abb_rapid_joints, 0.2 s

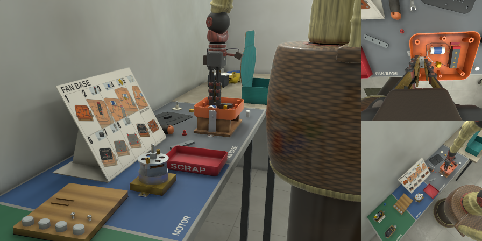R joints 26 26 43 95 1 17 -37, 468 -206 124, 0 1 -100, 18 -98 -1, 12. Torso joints 413. Base. Camera -88 995 414, 49 -83 -27, -86 -51 0
MoveAbsJ [25.6,25.8,42.9,94.7,1.5,16.5,-37.4], vmax, fine, tool0;
g_MoveTo 12.1;
Set_torso [413.1];
Set_base [0.0,0.0,0.0];

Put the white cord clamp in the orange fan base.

MoveAbsJ [25.5,26.1,43.0,94.5,0.9,16.2,-36.8], vmax, fine, tool0;
g_MoveTo 8.0;
